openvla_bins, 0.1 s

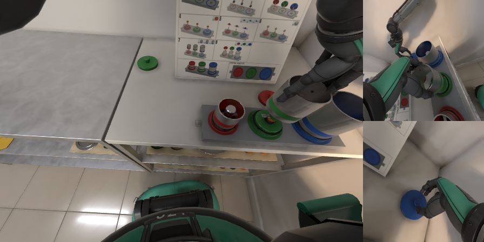R 526 -154 444, -4 50 87, 5 -87 50, 39, tips 15 20 124, 24 74 125, 6 74 125, -10 40 66, -21 39 60. L 266 -58 265, -4 49 87, -99 13 -11, 77, tips 15 -2 125, 21 -96 127, 4 -93 125, -12 -93 122, -28 -94 108. Base. Camera 352, 3 -50 -87

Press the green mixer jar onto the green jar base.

128 128 128 128 128 128 103 128 128 128 128 128 128 128 128 128 128 128 128 128 128 128 128 128 128 128 128 128 166 128 128 128 128 128 128 128 128 128 128 128 128 128 128 128 128 128 128
